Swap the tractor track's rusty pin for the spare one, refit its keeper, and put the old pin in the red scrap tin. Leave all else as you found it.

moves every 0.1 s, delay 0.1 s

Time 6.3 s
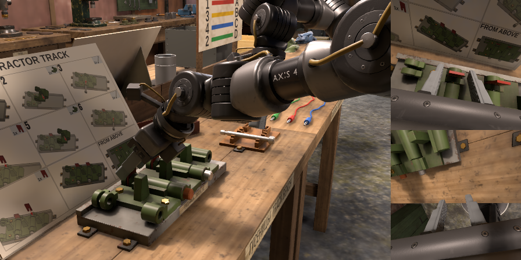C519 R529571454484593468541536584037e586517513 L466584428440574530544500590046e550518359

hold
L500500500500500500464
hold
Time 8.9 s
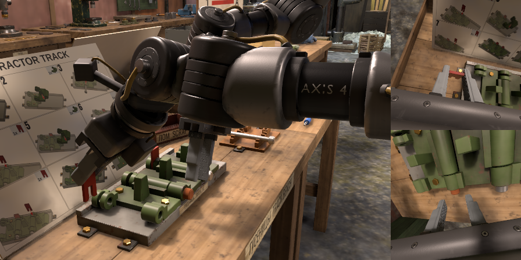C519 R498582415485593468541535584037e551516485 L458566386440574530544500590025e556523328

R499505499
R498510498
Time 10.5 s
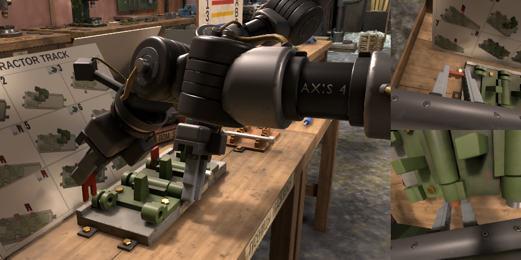C519 R495591413485593468541536584019e550516481 L458566386440574530544500590025e556523328

hold
R503499498
R509499495
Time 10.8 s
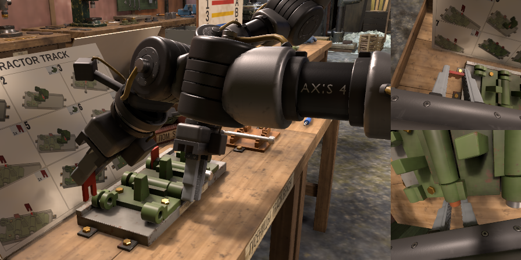C519 R495591413485593468541536584019e550516481 L458566386440574530544500590025e556523328

R520500490
R534500484
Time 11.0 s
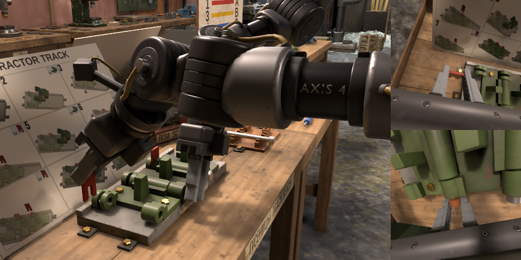C519 R498591412485594468541535584019e551517481 L458566386440574530544500590025e556523328

R544500478e525512501
R550500475e527512500
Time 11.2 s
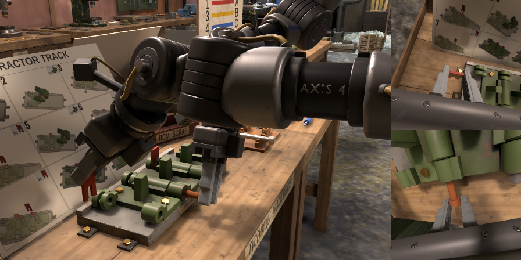C519 R505591408484593468541535584019e555519481 L458566386440574530544500590025e556523328

R551500475e528512498
R551500475e529512497
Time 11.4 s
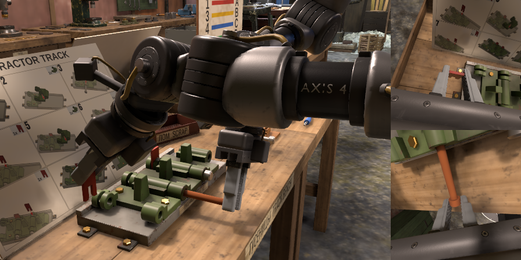C519 R515591403484593468541535584019e560521481 L458566386440574530544500590025e556523328

R546495484500498500500e525509502
R539488501501495500500e521505511
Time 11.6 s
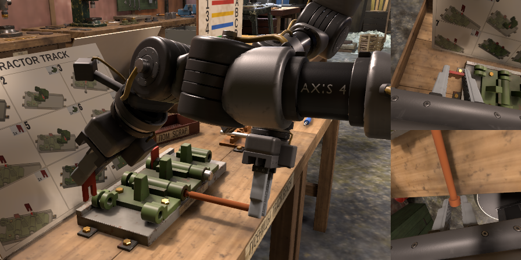C519 R526591398484593468541536584019e566524480 L458566386440574530544500590025e556523328

R530480521502492500500e517502519
R524473536503490500500e512499522
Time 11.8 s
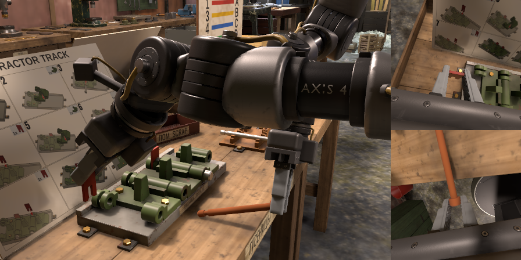C519 R533588400486594468537535586020e570525482 L458566386440574530544500590025e556523328

R519470545504488501500e502495524
R515470549505487501500e482486532
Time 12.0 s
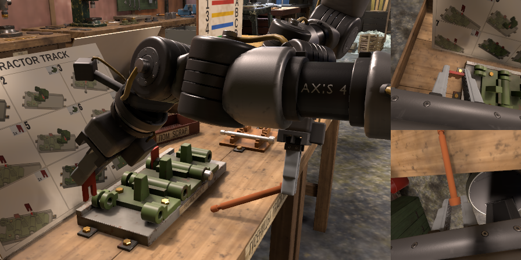C519 R538582407487594469531534589020e573525487 L458566386440574530544500590025e556523328

R508474552506486501500e463474541
R500479556506486500500e456464550
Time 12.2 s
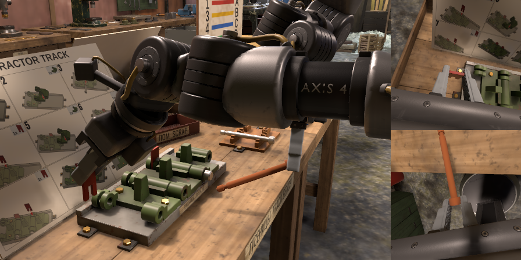C519 R540576417489595470522531592019e571523493 L458566386440574530544500590025e556523328

R492485558506486499500e459457553
R484491557505486499500e466453552
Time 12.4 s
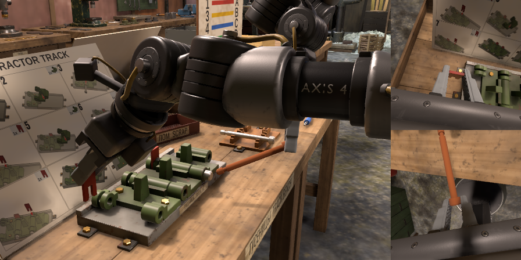C519 R540572428491596473513528595019e563516503 L458566386440574530544500590025e556523328

R476495556505486500500e473452548
R472499555504487500500e485460541
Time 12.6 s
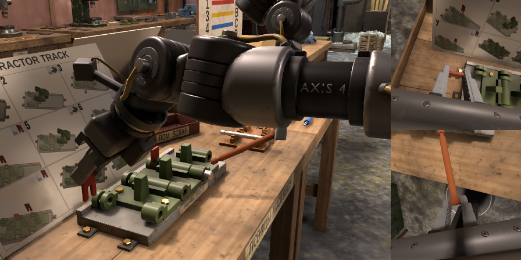C519 R537571439494597476503524597019e556507513 L458566386440574530544500590025e556522328

R470500554504487501500e495469533
R470501553504488501500e501475527
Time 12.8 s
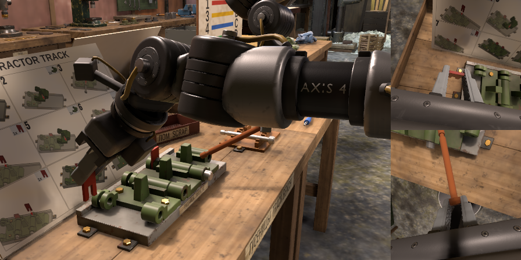C519 R531571450496598478494522597019e552499521 L458566386440574530544500590025e556523328

R470500552505488501500
R470500552505488501500
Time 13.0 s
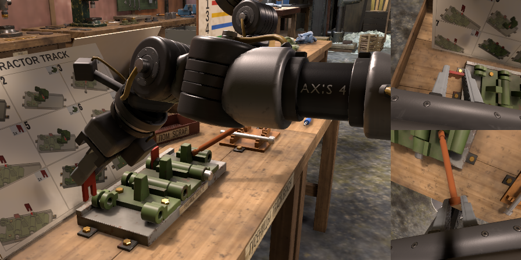C519 R525571460498598480485519597020e552494527 L458566386440574530544500590025e556523328

R469501554505489502500
R470502554505489501500
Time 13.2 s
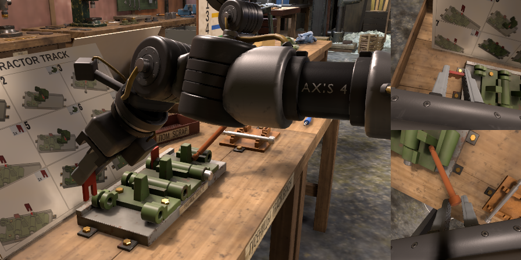C519 R519571470498599483476516596022e552489531 L458566386440574530544500590025e556523328

R470501554505488501500
R470500553505488501500
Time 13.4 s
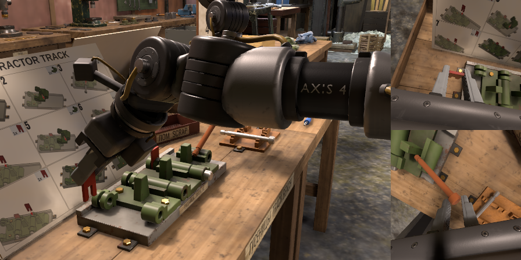C519 R512572481499599486468513594022e552486534 L458566386440574530544500590025e556523328

R471500552505488501500
R471501552505488501500
